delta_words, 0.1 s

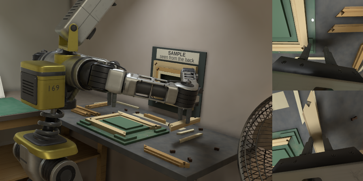R 245 381 1372, 1 100 1, 74 0 -67, 31. L -109 401 1678, 0 100 0, -53 0 85, 43. Base. Camera 1339, 1 19 98, 100 -7 0

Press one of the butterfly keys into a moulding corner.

R left 64 away 4 cw 1 tipleft 1 close 31 L right 8 down 1 away 45 cw 6 B500500500
